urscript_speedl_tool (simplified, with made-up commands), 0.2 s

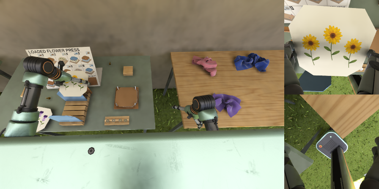R 275 708 195, 1 100 0, 77 0 -64, 126, tips 0 -98 130, 12 96 133, -12 96 132. L -408 580 364, -1 97 26, 100 1 1, 126, tips 0 87 138, 12 -86 139, -12 -86 139. Base. Camera 803, 0 89 45, 100 0 0

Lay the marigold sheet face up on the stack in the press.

right: speedl(in_tool([0.001, -0.002, 0.000, 0.00, 0.00, 0.00]), a=5)
right: rq_move(0)
right: set_thumb([0.000, 0.000, 0.000])
right: set_index([0.000, 0.000, 0.000])
right: set_middle([0.000, 0.000, 0.000])
left: speedl(in_tool([0.002, -0.001, 0.002, 0.00, 0.00, 0.00]), a=5)
left: rq_move(0)
left: set_thumb([0.000, 0.000, 0.000])
left: set_index([0.000, 0.000, 0.000])
left: set_middle([0.000, 0.000, 0.000])
set_base([-0.058, -0.269, 0.00])
